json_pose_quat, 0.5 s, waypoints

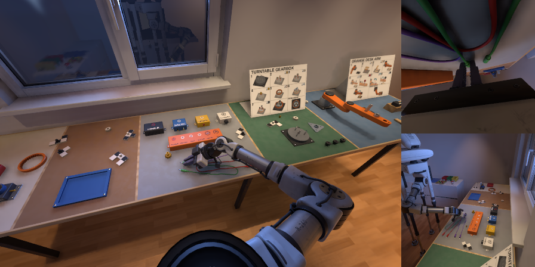R 684 162 777, -7 76 -64, -100 -9 0, 11. Base. Head 10 44. Camera 251 14 1410, 71 12 -70, 17 -98 0
{"arm": {"position": [0.684, 0.162, 0.777], "rotation": [0.285, -0.668, 0.613, 0.311], "gripper": 0.011}, "base": [0.000, 0.000, 0.000], "head": [0.174, 0.768]}

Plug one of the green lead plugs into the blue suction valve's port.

{"arm": {"position": [0.691, 0.164, 0.816], "rotation": [0.279, -0.715, 0.578, 0.277], "gripper": 0.000}, "head": [0.176, 0.769]}
